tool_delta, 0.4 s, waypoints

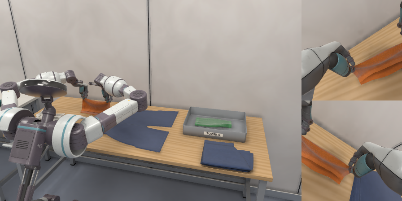R -378 867 2027, 0 100 0, 31 0 95, 0, tips 22 51 151, 30 71 154, 6 69 153. L -599 865 2114, 1 100 0, -31 0 -95, 0, tips 23 -51 152, 30 -71 154, 6 -68 153. Base. Camera 1799, -1 40 92, 100 2 0

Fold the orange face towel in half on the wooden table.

R500496497500500500500t501507497i500494498m500500499 L500503496500500500500t500491497i499509497m500500500 B500500500
